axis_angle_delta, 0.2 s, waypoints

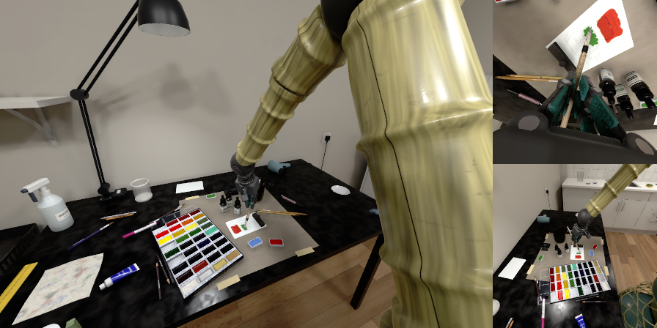R 724 -249 95, 25 -23 -94, 68 73 0, 10. Base. Camera 138 -30 561, 86 -29 -42, -32 -95 0

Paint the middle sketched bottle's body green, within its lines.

position: 0.0 -0.4 -0.5; rotation: -0.87 0.44 -0.24 0.1; gripper: 0.0
base: 0.0 0.0 0.0
